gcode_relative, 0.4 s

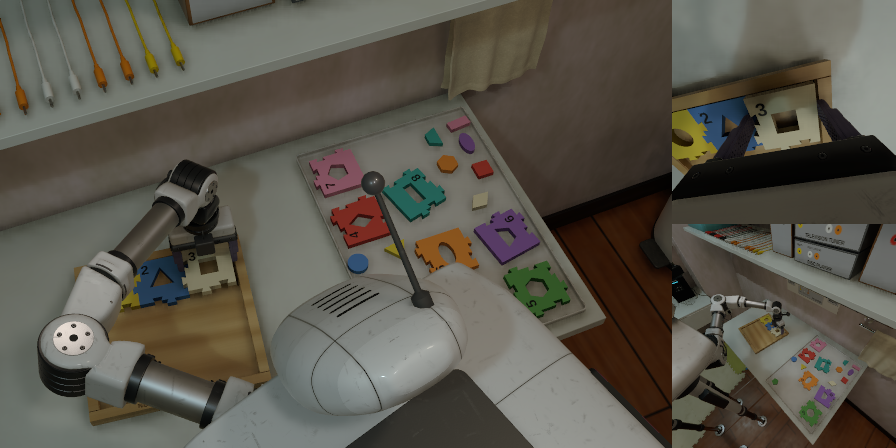R 707 -75 41, -1 2 -100, -39 -92 -2, 87. Base. Camera -118 264 1426, 45 -34 -83, -60 -80 1

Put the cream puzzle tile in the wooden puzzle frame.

G91 G1 X0.0 Y0.2 Z-3.7 A0.0 B0.0 C0.0 S86.6
